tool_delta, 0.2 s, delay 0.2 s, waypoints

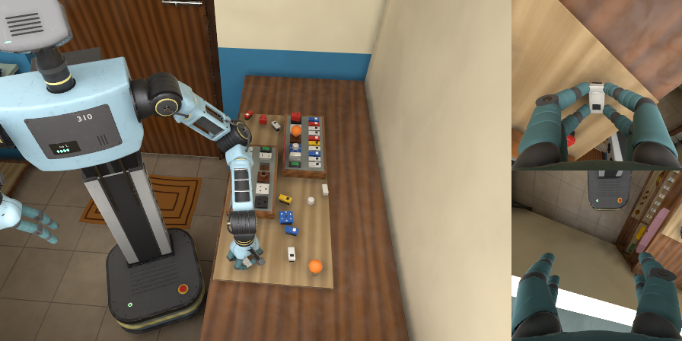R -505 705 411, 0 100 0, 95 0 30, 112, tips 19 -66 131, 19 66 131, -19 66 131, -19 -66 131. L -34 1092 562, 0 100 0, -80 0 -59, 15, tips 19 15 129, 19 -16 130, -19 -16 130, -19 16 130. Base. Camera 1132, 0 76 65, 100 0 0

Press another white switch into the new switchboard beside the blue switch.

R500500500500500500500t500500500i500500500r500500500 L500500499500500500485t500470483i500543468m500543468r500457469 B500500499
